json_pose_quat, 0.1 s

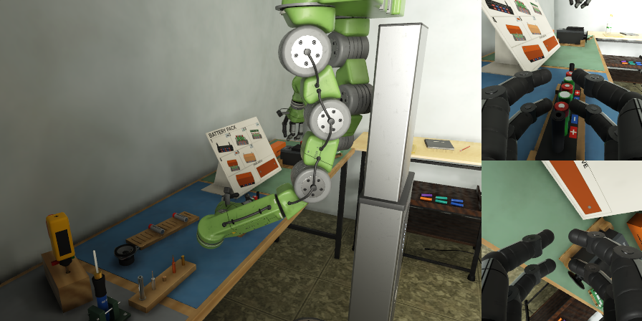R 358 -433 216, 26 -22 -94, 72 -61 34, 14, tips 18 -15 147, 18 15 146, -18 15 147, -18 -15 146. L 333 63 99, 17 -98 -6, -98 -17 0, 20, tips 19 17 146, 18 -19 146, -18 -18 146, -18 16 145. Base. Camera -221 1023 599, 48 -82 -30, -87 -50 -2
{"right": {"position": [0.358, -0.433, 0.216], "rotation": [0.156, 0.893, 0.415, 0.073], "gripper": 0.014, "thumb": [0.018, -0.015, 0.147], "index": [0.018, 0.015, 0.146], "middle": [-0.018, 0.015, 0.147], "ring": [-0.018, -0.015, 0.146]}, "left": {"position": [0.333, 0.063, 0.099], "rotation": [0.441, 0.558, -0.467, 0.526], "gripper": 0.020, "thumb": [0.019, 0.017, 0.146], "index": [0.018, -0.019, 0.146], "middle": [-0.018, -0.018, 0.146], "ring": [-0.018, 0.016, 0.145]}, "base": [0.000, 0.000, 0.000]}

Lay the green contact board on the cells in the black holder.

{"right": {"position": [0.357, -0.433, 0.216], "gripper": 0.015, "thumb": [0.018, -0.015, 0.146], "index": [0.018, 0.016, 0.147], "middle": [-0.018, 0.015, 0.146]}, "left": {"position": [0.349, 0.056, 0.142], "rotation": [0.460, 0.540, -0.468, 0.527], "gripper": 0.042, "thumb": [0.019, 0.029, 0.146], "index": [0.018, -0.029, 0.146], "middle": [-0.018, -0.030, 0.146], "ring": [-0.018, 0.029, 0.146]}}
